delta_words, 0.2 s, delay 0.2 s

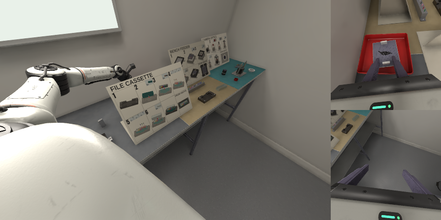R 416 190 -70, 30 83 47, 80 5 -59, 128. L -157 479 696, 46 77 45, 71 0 -71, 46. Base. Head 36 45. Camera 513, 0 71 71, 100 0 0

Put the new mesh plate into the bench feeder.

R right 0 L left 18 up 71 near 20 tipaway 2 ccw 6 tipright 1 B500500500 E499500
